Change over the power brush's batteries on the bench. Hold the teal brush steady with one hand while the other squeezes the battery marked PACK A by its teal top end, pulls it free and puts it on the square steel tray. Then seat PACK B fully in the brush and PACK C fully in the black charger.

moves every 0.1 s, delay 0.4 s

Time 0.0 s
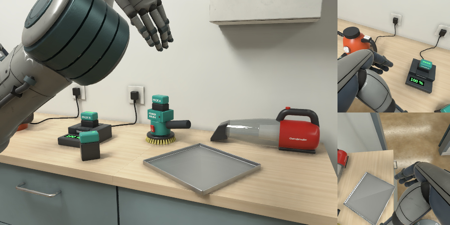C513 R492489417511574567572541443093t515490622i521603619m504605623r487605619l472601598e478495331 L378514478561579502530479407093t515510622i521397619m504395623r487394619l472398598e286520468

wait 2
Li501500500r500508502l500502501
Li502500500m501500500r500536501l501519507
Li502500500m502500500r501558485l504543503
Lr503560464l508560482
Lr504537462l509547467
Lr503515473l506525471
Ll502507485
Lr500501495l502502495
hold
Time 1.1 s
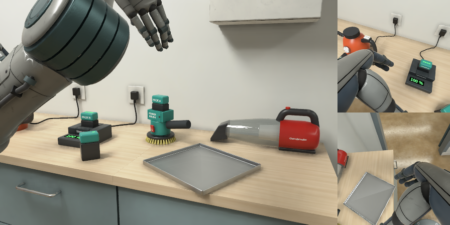C513 R492489417510574566572541443093t515490622i521603619m504605623r487605619l472601598e478495331 L378514478561579502530479407093t515510622i523397619m506395623r489453606l476442602e286520468

Ri501500500r500493502l500498501 Lr500500498l501500498
Ri502500500m501500500r500464501l501481507
Rm502500500r501442485l504457503
Rm502500500r503440464l509440482
Ri501500500r504463462l509453467
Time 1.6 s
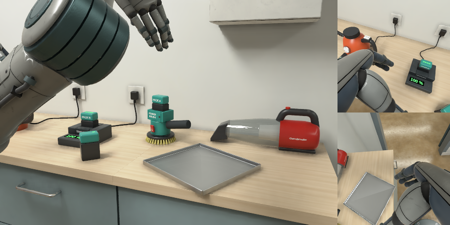C513 R492489417510574566572541443093t515490622i521603619m504605623r487605620l472601598e478495331 L378514478561579502530479407093t515510622i523397619m506395623r491468579l481468572e286520468

Rr503485473l507475471
Rr501498490l502495487
Rt500501500i500499500m500499500r500499494l502498494 Lt500499500i500501500m500501500
R501501503500499499500t500512500i500490503m500488500 L504500501t500495500i500504501m500505500
R502503507500497497500i500490503 L511501504501499500500
